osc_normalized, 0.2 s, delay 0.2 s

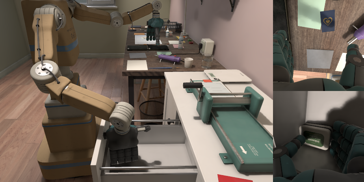R 347 -626 624, -1 36 -93, 5 -93 -36, 74, tips 0 -51 180, 43 49 183, 14 49 183, -14 49 183, -43 49 183. L 713 281 884, 0 0 -100, 0 -100 0, 156, tips 0 97 180, 43 -93 183, 14 -93 183, -14 -93 183, -43 -93 183. Camera 316 -1269 1260, 13 87 -47, 99 -15 0

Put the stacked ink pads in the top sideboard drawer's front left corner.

[0.024, -0.044, 0.092, -0.011, 0.005, 0.000, 0.02, 0.000, -0.008, 0.000, 0.000, 0.007, 0.001, 0.000, 0.013, 0.001, 0.000, 0.007, 0.001, 0.000, 0.007, 0.001, 0.000, 0.000, 0.000, 0.000, 0.000, 0.000, -1.00, 0.000, 0.000, 0.000, 0.000, 0.000, 0.000, 0.000, 0.000, 0.000, 0.000, 0.000, 0.000, 0.000, 0.000, 0.000]
